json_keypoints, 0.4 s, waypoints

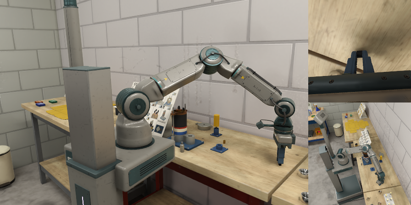R 424 -477 25, 0 0 -100, 93 37 0, 12. Base. Camera -626 -652 500, 76 61 -22, 62 -79 -3
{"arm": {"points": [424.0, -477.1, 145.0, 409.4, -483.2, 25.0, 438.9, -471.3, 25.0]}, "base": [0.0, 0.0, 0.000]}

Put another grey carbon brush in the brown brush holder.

{"arm": {"points": [420.1, -380.8, 235.0, 410.8, -384.9, 115.0, 428.9, -376.5, 115.0]}}
